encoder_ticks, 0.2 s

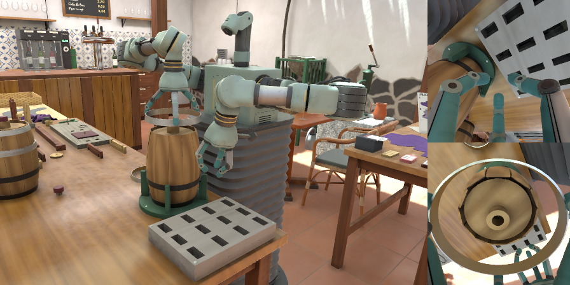R joints 108 4 -80 97 -113 122 114, 392 65 306, 0 0 -100, -50 86 0, 142, tips 0 -98 136, 85 49 136, -86 49 135. L joints 106 67 -100 123 -102 95 116, 393 273 195, 0 -25 -97, 0 97 -25, 34, tips 0 25 147, 21 -12 147, -21 -12 147. Torso joints 372. Base. Camera 970 926 545, -63 -72 -30, -76 65 3
3274,2094,1140,3153,761,3435,3344,142,0,-98,136,85,49,136,-86,49,135,3256,2809,910,3443,885,3123,3365,34,0,25,147,21,-12,147,-21,-12,147,372,0,0,2048

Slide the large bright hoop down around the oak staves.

3230,2100,1123,3188,735,3407,3377,142,0,-82,143,63,36,147,-63,36,146,3256,2808,910,3443,885,3123,3365,34,0,25,147,21,-13,146,-22,-13,147,372,0,0,2048
